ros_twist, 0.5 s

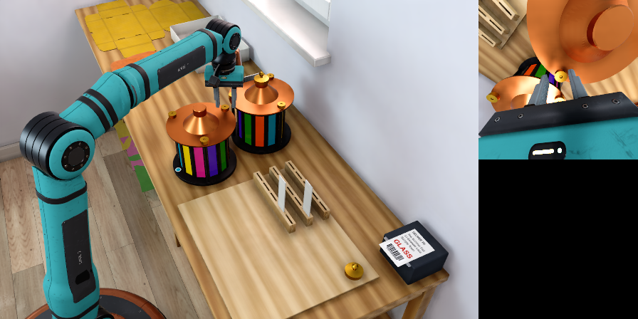R 694 217 204, 0 0 -100, -79 61 0, 38. Camera 84 -806 1072, 39 62 -68, 83 -56 -3

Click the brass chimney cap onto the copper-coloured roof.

twist: {linear: {x: 0.003, y: -0.265, z: 0.005}, angular: {x: 0.01, y: 0.00, z: 0.10}}
gripper: {position: 0.038}
